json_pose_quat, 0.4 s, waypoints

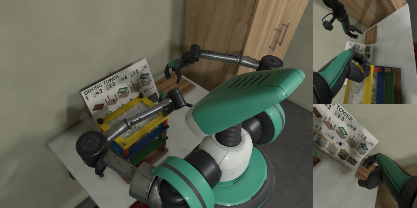R 510 -303 265, -4 1 -100, 100 2 -4, 46, tips 15 16 125, 24 77 125, 6 77 125, -10 41 66, -22 39 60. L 352 -84 300, 24 17 -96, -60 80 0, 12, tips 13 -34 123, 24 -60 125, 6 -61 125, -10 -43 56, -22 -41 51. Base. Camera -162 498 1139, 49 -50 -71, -70 -71 2
{"right": {"position": [0.510, -0.303, 0.265], "rotation": [0.018, -0.700, -0.714, 0.012], "gripper": 0.046, "thumb": [0.015, 0.016, 0.125], "index": [0.024, 0.077, 0.125], "middle": [0.006, 0.077, 0.125], "ring": [-0.010, 0.041, 0.066], "little": [-0.022, 0.039, 0.060]}, "left": {"position": [0.352, -0.084, 0.300], "rotation": [0.141, -0.313, 0.938, 0.045], "gripper": 0.012, "thumb": [0.013, -0.034, 0.123], "index": [0.024, -0.060, 0.125], "middle": [0.006, -0.061, 0.125], "ring": [-0.010, -0.043, 0.056], "little": [-0.022, -0.041, 0.051]}, "base": [0.000, 0.000, 0.000]}

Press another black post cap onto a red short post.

{"right": {"thumb": [0.015, 0.016, 0.124], "little": [-0.022, 0.039, 0.059]}, "left": {"position": [0.351, -0.084, 0.302], "rotation": [0.143, -0.314, 0.938, 0.046], "gripper": 0.000, "thumb": [0.017, -0.055, 0.115], "index": [0.022, -0.049, 0.121], "middle": [0.005, -0.049, 0.120]}}
